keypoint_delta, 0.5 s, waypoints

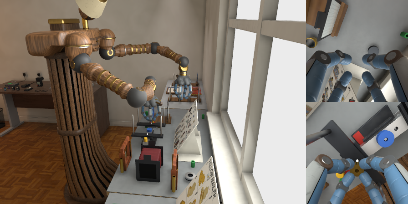R -29 697 1559, -1 100 0, -100 -1 7, 21, tips 0 -21 178, 20 -1 177, 0 20 177, -21 0 177. L 227 598 1755, 0 100 -1, 46 1 89, 38, tips 0 29 179, 29 0 179, 0 -29 179, -29 0 179. Base. Camera 835, -1 34 94, 100 2 0

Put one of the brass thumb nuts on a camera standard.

R499500497488500503516500501t500513492i482499490m501482489r516501491 L499500499502499504498499496t500500500i500500500m500500500r500500500 B500500500
